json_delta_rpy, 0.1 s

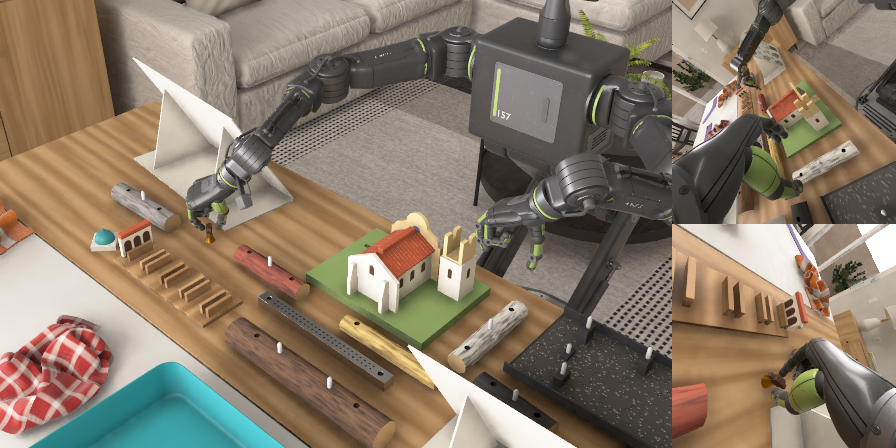R 685 -405 801, -18 -21 -96, 75 -66 0, 10, tips 15 28 124, 16 63 125, 6 43 75, -10 40 67, -21 39 60. L 544 242 982, 0 0 -100, 0 100 0, 67, tips 15 -6 124, 23 -88 125, 7 -88 125, -10 -40 66, -21 -39 60. Base. Camera 1523 765 1789, -60 -56 -57, -69 73 0

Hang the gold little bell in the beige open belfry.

{"right": {"position": {"x": 0.2, "y": -0.4, "z": -0.4}, "grip": 0.05, "thumb": {"thumb_x": -0.5, "thumb_y": 1.3, "thumb_z": 0.0}, "index": {"index_x": 0.0, "index_y": -2.2, "index_z": 0.0}}}
